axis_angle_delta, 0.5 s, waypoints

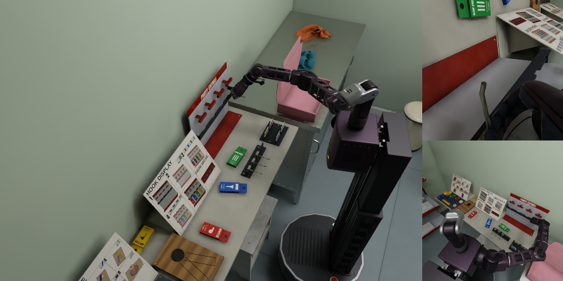R 623 -419 209, 61 -34 -72, 25 94 -24, 0, tips 15 32 90, 16 45 92, 6 36 57, -8 35 50, -18 34 46. Base. Camera 328 1053 1527, 20 -63 -75, -97 -22 -6

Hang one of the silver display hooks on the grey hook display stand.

position: 1.9 -0.4 -0.4; rotation: 0.87 0.38 0.32 2.4; thumb: 0.1 0.3 -0.2; index: 0.0 -0.2 -0.1; middle: 0.0 0.0 0.0; ring: 0.0 0.0 0.0; little: 0.0 0.0 0.0
